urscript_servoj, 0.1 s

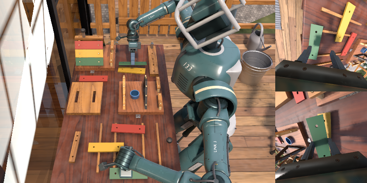R joints 69 91 -86 114 -72 66 14, 336 -351 65, 0 43 -90, 2 -90 -43, 45. L joints 95 85 -108 116 -73 67 24, 357 317 86, -1 -40 -92, -1 -92 40, 62. Torso joints 387. Base. Camera 338 874 1098, -2 -69 -72, -100 1 2
servoj([1.1972, 1.5830, -1.4970, 1.9872, -1.2486, 1.1477, 0.2433]) # right
rq_move(151) # right
servoj([1.6549, 1.4792, -1.8812, 2.0164, -1.2772, 1.1728, 0.4152]) # left
rq_move(110) # left
set_torso([0.387])
set_base([0.000, 0.000, 0.0000])

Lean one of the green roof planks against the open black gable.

servoj([1.1738, 1.5793, -1.5036, 1.9875, -1.0876, 1.0921, 0.1636]) # right
rq_move(174) # right
